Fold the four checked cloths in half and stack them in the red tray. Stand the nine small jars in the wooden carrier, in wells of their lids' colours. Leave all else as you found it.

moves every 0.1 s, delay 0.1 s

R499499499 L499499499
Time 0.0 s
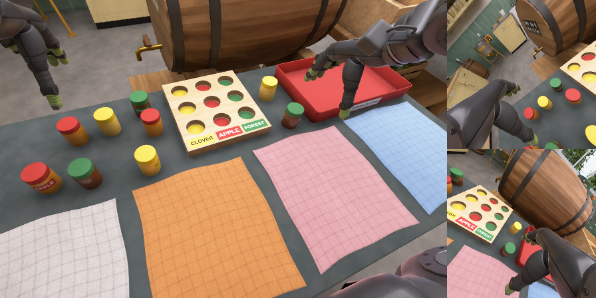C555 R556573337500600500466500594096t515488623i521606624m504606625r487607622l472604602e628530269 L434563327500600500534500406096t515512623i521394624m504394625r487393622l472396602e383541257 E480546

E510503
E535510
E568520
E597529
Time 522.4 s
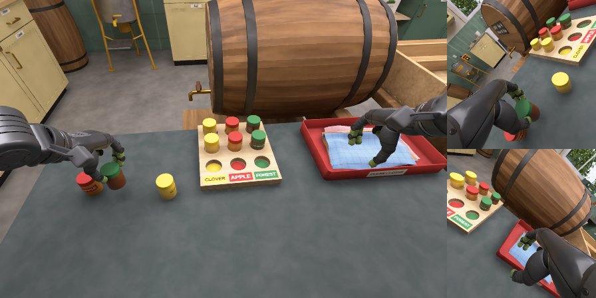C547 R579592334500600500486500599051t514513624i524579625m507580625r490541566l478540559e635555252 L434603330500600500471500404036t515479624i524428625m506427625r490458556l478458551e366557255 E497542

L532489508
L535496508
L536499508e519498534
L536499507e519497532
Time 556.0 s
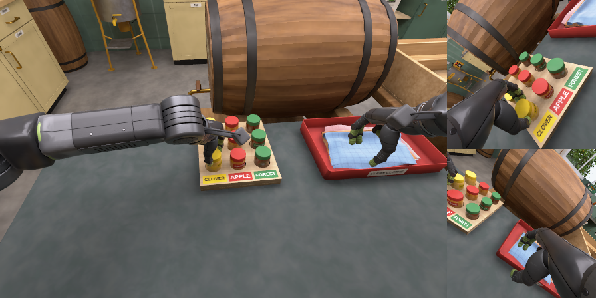C547 R579592334500600500486500599051t514513624i524579625m507580625r490541566l478540559e634555251 L493612347500600500471500404037t515479624i524428626m507427625r490457556l478458551e409561301 E497542

L499502499
L499501499
L499501499
hold
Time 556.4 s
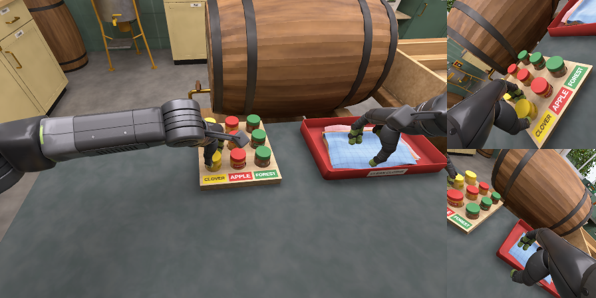C547 R579592334500600500486500599051t514513624i524579625m507580625r490541566l478540559e634555251 L493613347500600500471500404037t515479624i524428626m507427625r490457556l478458551e409562301 E497542

hold
Lt501489498i499505499m500506498
Lt500501500i500501500m500501500
Li500499500m500499500
Lt500501500i500498500m500498500
Lt500501500i500497500m500498500
Lt500502500i500497500m500497500
Lt500506500i500495500m500495500r500500503l500501502
Lt500505500r500501504l500502505
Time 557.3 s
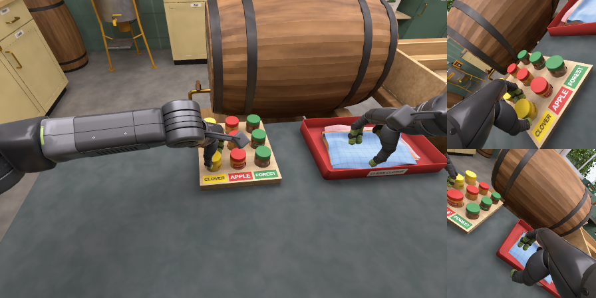C547 R579592334500600500486500599051t514513624i524579625m507580625r490541566l478540559e634555252 L493613347500600500471500404044t515482624i524424626m507423626r490457556l478458551e409562301 E497542

Lr500502507l500501504
hold
Lr500500503l500500502
Lr500500502
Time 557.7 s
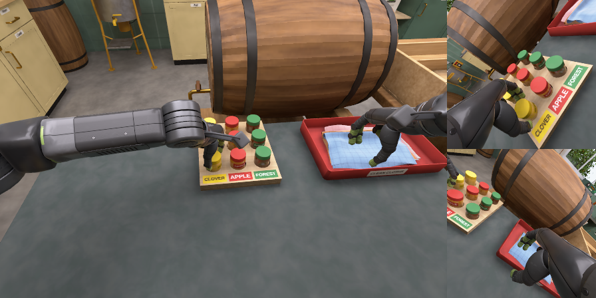C547 R579592334500600500486500599051t514513624i524579625m507580625r490541566l478540559e634555252 L493613347500600500471500404051t515486624i524420626m507420625r490459562l478460555e409562301 E497542

Lr500500502
Lr500500502l501500502
Lm499499500r500500502
hold
Ll500501501
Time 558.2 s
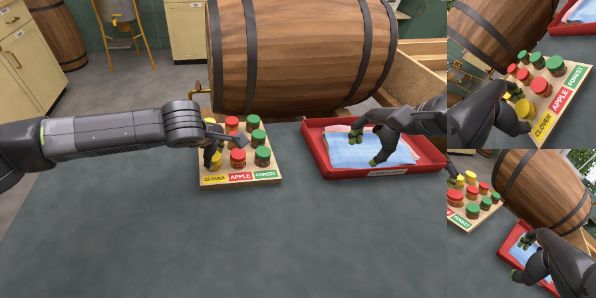C547 R579592334500600500486500599051t514513624i524579625m507580625r490541566l478540559e634555252 L493613347500600500471500404052t515487624i524420626m506420625r490459566l479460559e409562301 E497542

hold
hold
L499494499
L499489499m500500499
L499481500e500488501
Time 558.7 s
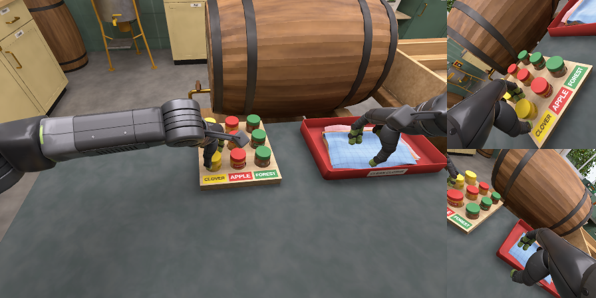C547 R579592334500600500486500599051t514513624i524579625m507580625r490541566l478540559e634555251 L493612347500600500471500404052t515487624i524420626m506420625r490459566l478461559e409562301 E497542

L500477499m501500500e500485501
L500475499e500485501
L500476499
L499484499t500499500
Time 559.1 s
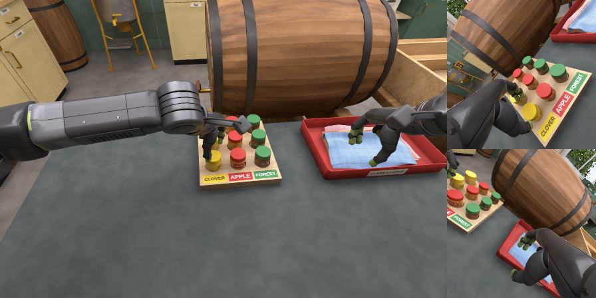C547 R579591334500600500486500599051t514513624i524579625m507580625r490541566l478540559e634555251 L493603347500600500471500404052t515487624i524420626m507420625r490459566l478461559e409556301 E497542

hold
L499498499
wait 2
Rt501495500i499506500m500505500 L493498497t500506500i499494500m500495500
Rt501489500i499512500m500511500 L486497495t500511500i499489500m500489500
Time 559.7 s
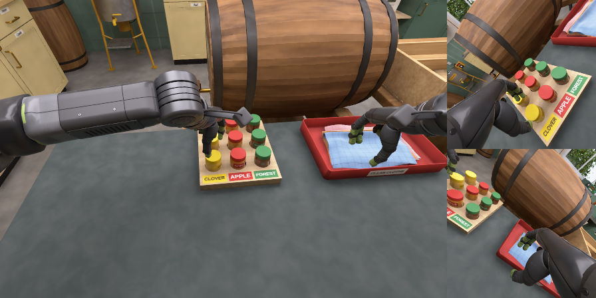C547 R579591334500600500486500599051t514513624i524579625m507580625r490541566l478540559e634555251 L493600347500600500471500404051t515486624i524420626m507420625r490459566l478461559e409554302 E497542

Rt500484500i500516500m500516500 L478495492500498500500t500516500i500484500m500485500
Rt500483500i500517500m500517500 L473494490t500517500i500483500m500483500
Rt500484499i500515499m500516500 L470493489500498500500t501516498i500485498m500484500
L469493489500498500500
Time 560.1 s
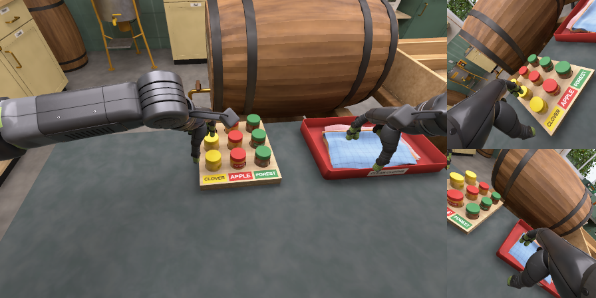C547 R579591334500600500486500599091t515494625i524601626m507599626r490541566l478540559e634555251 L484599344500600500473500404090t514506625i524399626m507401626r490459566l478461559e400554297 E497542

L469494489500498500500i500497499e474495482
L470494489500498500500
L470494489500498500500
L469494488499497500500
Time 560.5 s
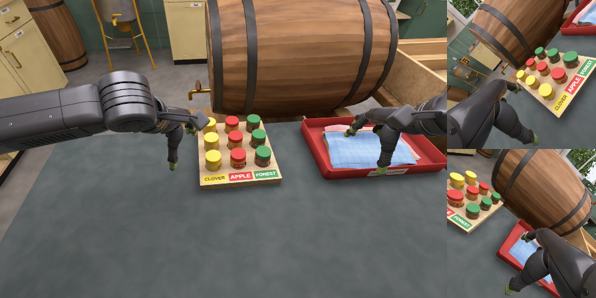C547 R579591334500600500486500599096t515488623i523604625m507607625r490541566l478540559e634555251 L474597341500600501476501403096t515512623i524395625m507394625r490459566l478461559e392553291 E497542

L469494489
L469493489500498500500
L470493489500498500500
L470494489500498500500
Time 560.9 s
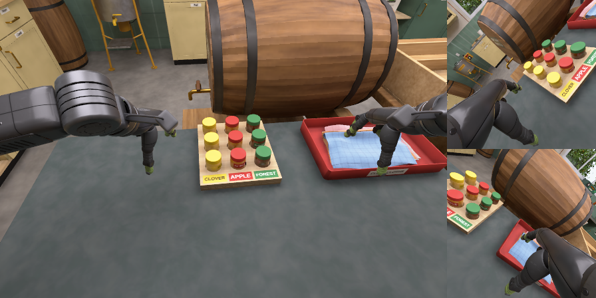C547 R579591334500600500486500599096t515488623i523604625m507607625r490541566l478540559e635555251 L462595337500600500479500402096t515512623i524394624m507394625r490459566l478461559e383553282 E497542

L470494489500497500500e480496474
L471494489
L473494490500498500500
L476495492499498500500
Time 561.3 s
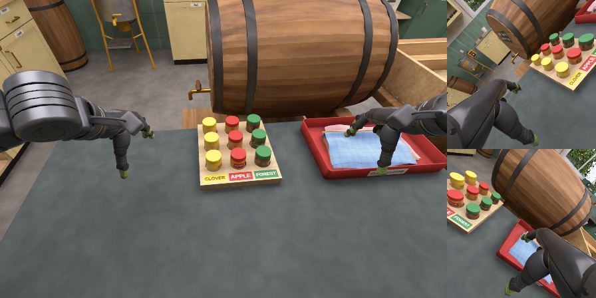C547 R579591334500600500486500599096t515488623i523604625m507607625r490541566l478540559e635555252 L450592333500600501482501402096t515512623i524394624m507394625r490459566l478461559e375552272 E497542

L480496493
L484496494500499500500
L488497495
L491498497
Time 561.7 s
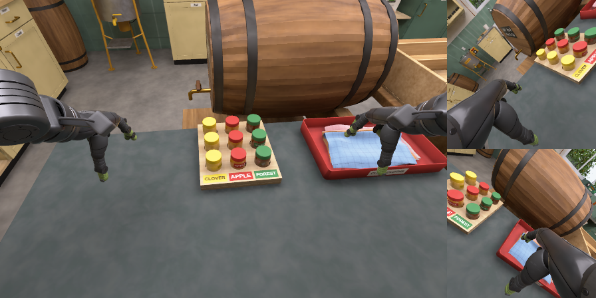C547 R579591334500600500486500599096t515488623i523604625m507607625r490541566l478540559e635555252 L442591330500600500484500401096t515512623i524394624m507394625r490459566l478461559e370552264 E497542

hold
hold
L499499500
hold
hold
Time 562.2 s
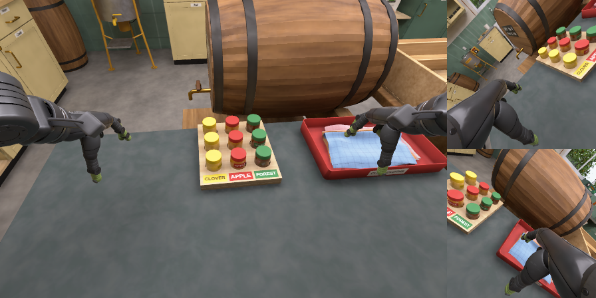C547 R579591334500600500486500599096t515488623i523604625m507607625r490541566l478540559e635555252 L439590329500600500484500401096t515512623i524394624m507394625r490459566l478461559e369552262 E497542

hold
hold
R500500500 L500500500
hold
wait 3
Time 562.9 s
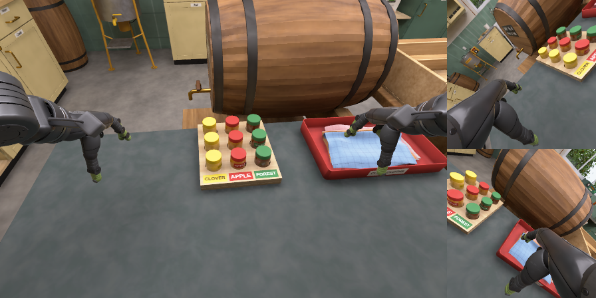C547 R579591334500600500486500599096t515488623i523604625m507607625r490541566l478540559e635555252 L439591329500600500484500401096t515512623i524394624m507394625r490459566l478461559e369552262 E497542

hold
hold
hold
hold
